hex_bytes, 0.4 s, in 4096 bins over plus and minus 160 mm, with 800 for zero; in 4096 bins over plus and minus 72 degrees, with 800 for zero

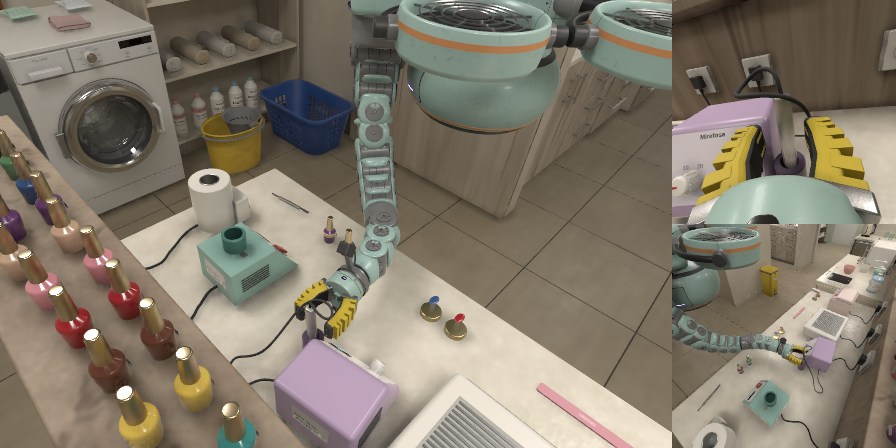R -5 631 480, -58 0 -82, -82 0 58, 43. Camera 732, 3 65 76, 100 -5 0

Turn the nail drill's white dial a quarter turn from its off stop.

7E37C166681C7677A7853
